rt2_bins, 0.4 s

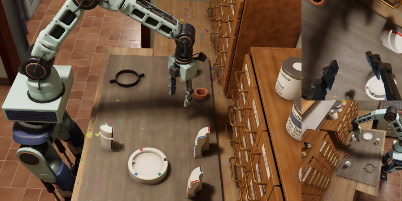R 565 -17 208, -1 0 -100, 68 -74 -1, 72. Base. Camera 505 -1073 1204, -4 72 -70, 100 5 0

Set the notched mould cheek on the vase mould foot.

0 175 70 110 127 128 159 122 128 128 128
